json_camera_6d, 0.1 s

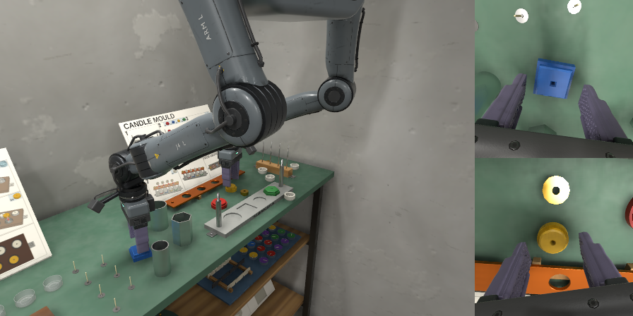R -24 78 1141, 0 93 36, -41 33 -85, 59. L -252 209 796, 0 93 36, -52 -30 80, 64. Base. Camera 521, 0 -94 -35
{"right": {"position": [-0.024, 0.078, 1.141], "rotation": [0.911, 0.148, -0.384, -0.411, 0.328, -0.850], "gripper": 0.059}, "left": {"position": [-0.252, 0.209, 0.796], "rotation": [-0.857, 0.185, -0.481, -0.515, -0.304, 0.801], "gripper": 0.064}, "base": [0.000, 0.000, 0.000]}

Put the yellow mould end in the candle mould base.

{"right": {"position": [-0.024, 0.082, 1.142], "rotation": [0.912, 0.148, -0.383, -0.411, 0.328, -0.851], "gripper": 0.059}, "left": {"position": [-0.251, 0.209, 0.796], "rotation": [-0.857, 0.185, -0.481, -0.515, -0.304, 0.801], "gripper": 0.064}, "base": [0.000, 0.000, 0.000]}
